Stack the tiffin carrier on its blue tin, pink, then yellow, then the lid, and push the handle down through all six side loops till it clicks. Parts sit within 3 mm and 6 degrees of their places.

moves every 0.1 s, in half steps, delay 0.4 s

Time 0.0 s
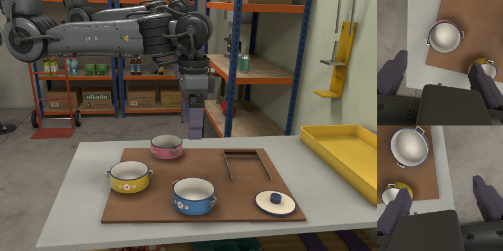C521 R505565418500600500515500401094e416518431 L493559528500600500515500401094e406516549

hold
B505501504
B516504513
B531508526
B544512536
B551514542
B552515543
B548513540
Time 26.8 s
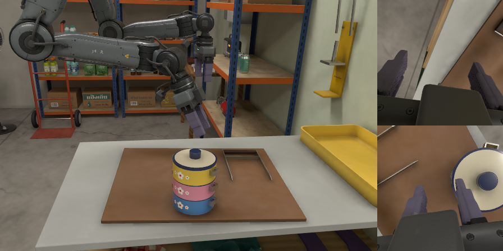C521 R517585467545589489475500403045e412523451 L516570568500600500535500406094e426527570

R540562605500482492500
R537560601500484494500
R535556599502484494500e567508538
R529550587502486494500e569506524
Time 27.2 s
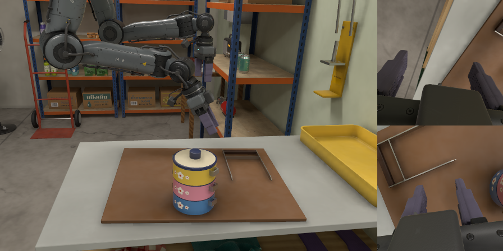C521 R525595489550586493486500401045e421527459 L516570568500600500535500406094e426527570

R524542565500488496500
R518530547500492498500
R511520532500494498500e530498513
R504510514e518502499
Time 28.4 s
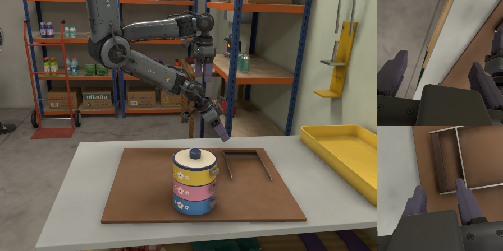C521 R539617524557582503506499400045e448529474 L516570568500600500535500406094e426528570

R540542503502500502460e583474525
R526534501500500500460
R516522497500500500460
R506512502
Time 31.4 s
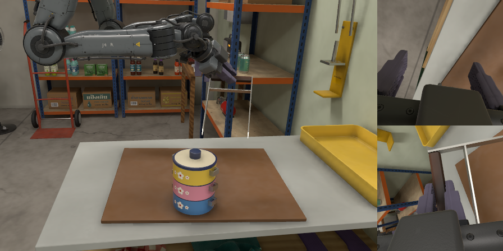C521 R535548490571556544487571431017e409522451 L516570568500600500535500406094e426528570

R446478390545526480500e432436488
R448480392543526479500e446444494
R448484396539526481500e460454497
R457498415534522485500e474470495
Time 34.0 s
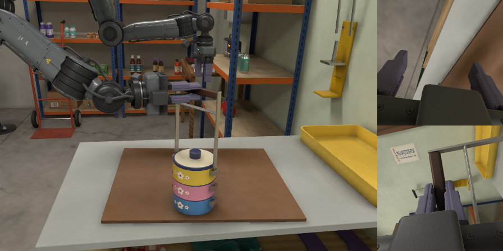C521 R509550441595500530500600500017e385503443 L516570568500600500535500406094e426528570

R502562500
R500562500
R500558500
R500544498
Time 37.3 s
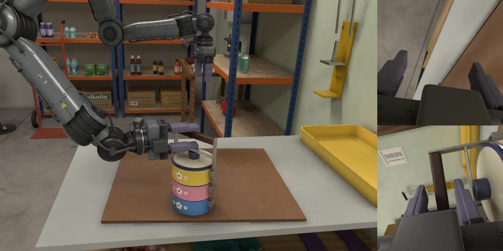C521 R509579440596500529500600500045e397513438 L516570568500600500535500406094e426528570

R429458476
R449466484
R468476491
R484488497
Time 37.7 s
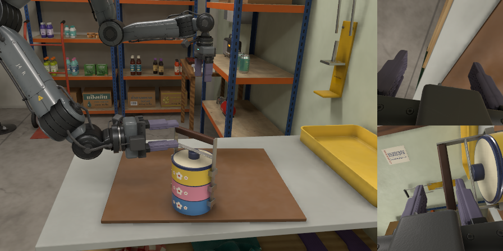C521 R491573435596500529500600500045e386502438 L516570568500600500535500406094e426528570

hold
hold
hold
hold
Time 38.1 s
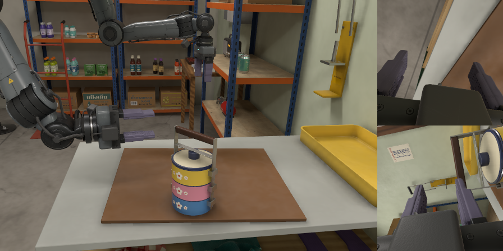C521 R481567432596500529500600500045e380496438 L516570568500600500535500406094e426528570

hold
R500500498
hold
hold
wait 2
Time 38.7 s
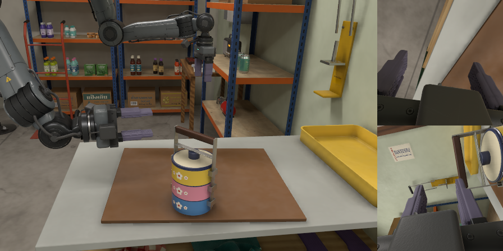C521 R481567432596500529500600500045e381496438 L516570568500600500535500406094e426528570

hold
hold
hold
hold
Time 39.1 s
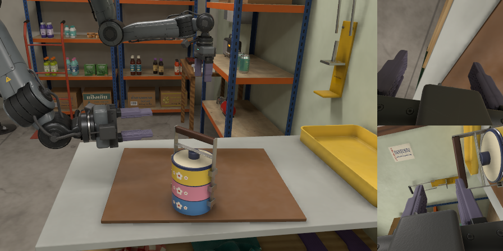C521 R481567431596500529500600500045e381496438 L516570568500600500535500406094e426528570

hold
hold
hold
hold
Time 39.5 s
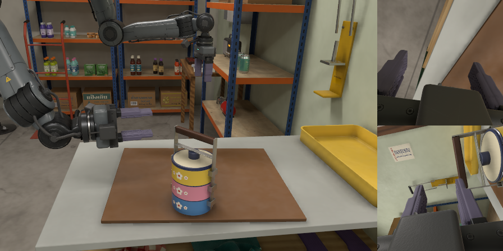C521 R481567431596500529500600500045e381496438 L516570568500600500535500406094e426528570

done
